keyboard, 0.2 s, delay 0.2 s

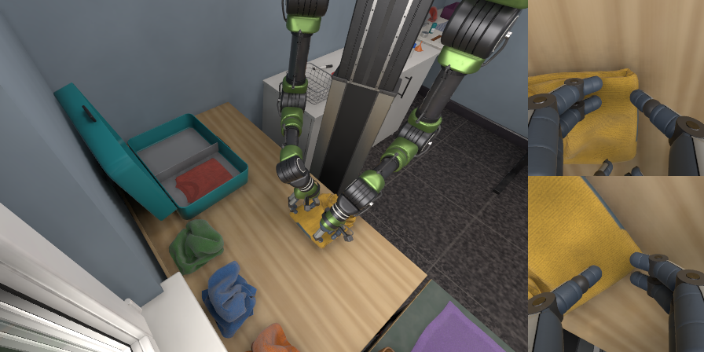R 173 880 575, -2 100 0, -100 -2 -1, 29, tips 0 -24 145, 12 23 147, -12 22 147. L 252 881 458, 2 100 1, -90 3 -44, 29, tips 0 24 145, 12 -23 147, -12 -23 147. Base. Camera 942, 3 77 64, 100 -3 0

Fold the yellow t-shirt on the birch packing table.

R> f4 s1 L> f4 w1
